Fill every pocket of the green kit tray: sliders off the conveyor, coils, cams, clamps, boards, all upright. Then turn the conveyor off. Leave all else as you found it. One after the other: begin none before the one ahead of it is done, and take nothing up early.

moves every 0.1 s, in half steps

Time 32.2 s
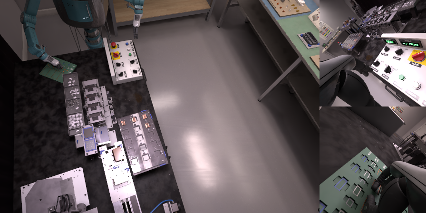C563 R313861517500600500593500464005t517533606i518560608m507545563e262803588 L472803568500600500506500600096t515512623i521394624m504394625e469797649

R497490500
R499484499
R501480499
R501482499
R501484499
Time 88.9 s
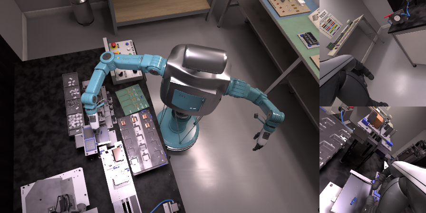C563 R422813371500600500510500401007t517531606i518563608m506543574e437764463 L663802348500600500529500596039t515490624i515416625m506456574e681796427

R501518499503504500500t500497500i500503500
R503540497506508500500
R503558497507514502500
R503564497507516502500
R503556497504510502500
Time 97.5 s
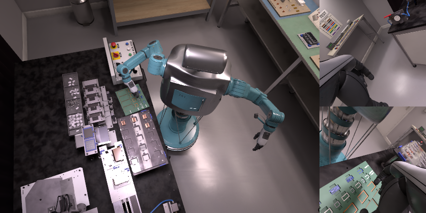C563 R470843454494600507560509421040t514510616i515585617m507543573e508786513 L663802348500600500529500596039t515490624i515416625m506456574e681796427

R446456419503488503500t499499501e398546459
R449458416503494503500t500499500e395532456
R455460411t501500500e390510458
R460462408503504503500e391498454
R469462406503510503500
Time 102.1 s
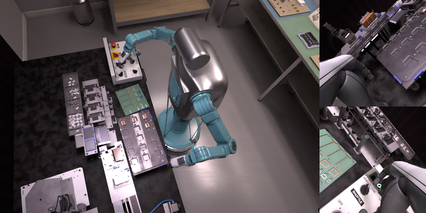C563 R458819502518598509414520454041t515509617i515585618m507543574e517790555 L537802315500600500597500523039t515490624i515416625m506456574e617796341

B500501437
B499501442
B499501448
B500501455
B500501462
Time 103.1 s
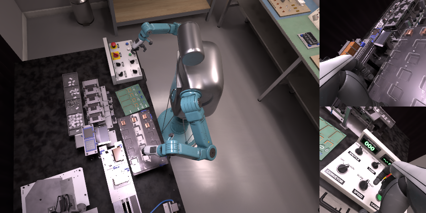C563 R479819531520598504404521479041t515509617i515585618m507543574e553790566 L504802330500600500600500496039t515490624i515416625m506456574e585796332

hold
hold
hold
hold
R516504499500498503500
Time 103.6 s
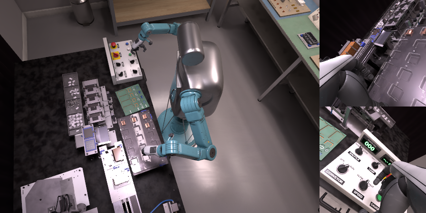C563 R479819530520598504404520479041t515509617i515585618m507543574e552790566 L504803330500600500600500496039t515490624i515416625m506456574e585796332

R535512500498496507500
R555524500495494513500
R567536498495492518500
R564554495494492525500e634530459
R555570492492496529500
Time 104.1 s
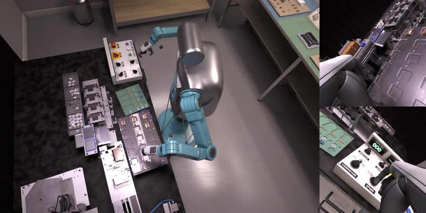C563 R492827530506600501404506473041t515509617i515585618m507543574e577792564 L504803330500600500600500496039t515490624i515416625m506456574e585796332

R544578491492498532500
R533582488492500532500
R526590487490500534500
R523598487492500532500
R517602489492500529500
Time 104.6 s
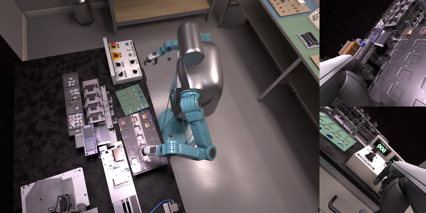C563 R499850526476597493407475473041t515509617i515585618m507543574e603796546 L504802330500600500600500496039t515490624i515416625m506456574e585796332

R510600490492500524500
R506594495495500518500
R504582499497500514500
R503564500498500510500
R501544501498502507500
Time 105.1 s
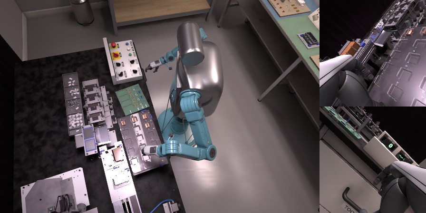C563 R501874525460591489413459475041t515509617i515585618m507543574e593794555 L504802330500600500600500496039t515490624i515416625m506456574e585796332

R500522500
hold
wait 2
R500500500
R497504500
R493518498
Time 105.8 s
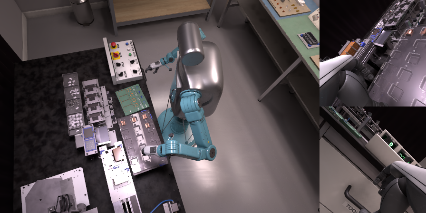C563 R501876525459591488413458475041t515509617i515585618m507543574e591795556 L504802330500600500600500496039t515490624i515416625m506456574e585796332

R486534497500498500500
R483556497
R482574498
R486578497
R490572498
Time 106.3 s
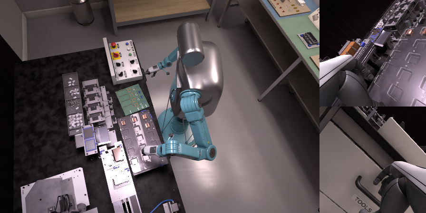C563 R497892524459590488413457475041t515509617i515585618m507543574e578803553 L504803330500600500600500496039t515490624i515416625m506456574e585796332

R496558498
R500540500
R508520503
R518508508
R531506509
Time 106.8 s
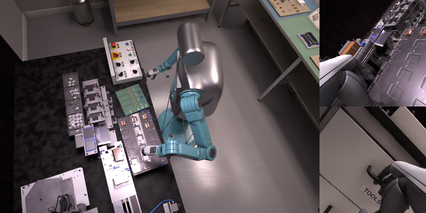C563 R497901524459590488413457475041t515509617i515586618m507543574e573808550 L504802330500600500600500496039t515490624i515416625m506456574e585796332

R544502511
R559500516i500495500
R569502521i500494500
R581502522i500493500
R593500526i500493500
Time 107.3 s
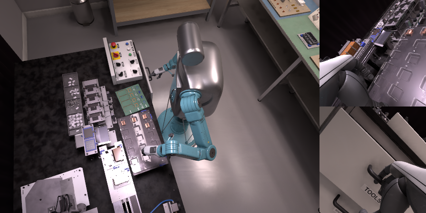C563 R510901528459591488413458475043t515509617i515589618m507543574e580804552 L504803330500600500600500496039t515490624i515416625m506456574e585796332

R602500530i500492499
R608502530i501492499
R611502530i501492499e530480505
R611502530m499501501
R605502530i500492500
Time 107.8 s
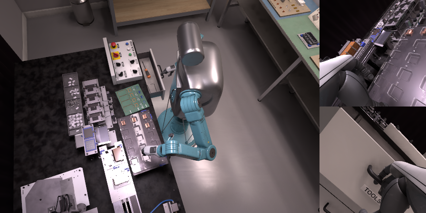C563 R539901536459590488413457475041t515509617i515587617m506543574e588799554 L504803330500600500600500496039t515490624i515416625m506456574e585796332

R597502527
R584500522
R573500519m500501501
R560502515i500493500
R548502513
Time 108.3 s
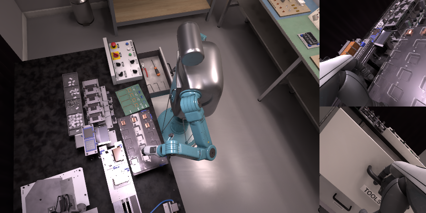C563 R559901542459590488413457475041t515509617i515585618m506544574e594799551 L504803330500600500600500496039t515490624i515416625m506456574e585796332

R536502510
R527502508
hold
R507502502
hold
Ri501494499m501501501
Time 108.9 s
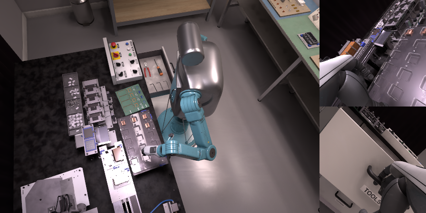C563 R564901544459590488413457475041t515509617i515585618m506544574e595800549 L504803330500600500600500496039t515490624i515416625m506456574e585796332

R503502500
R500500500
R497494500i501494500m500500501
R496482501
R499466501i501496500
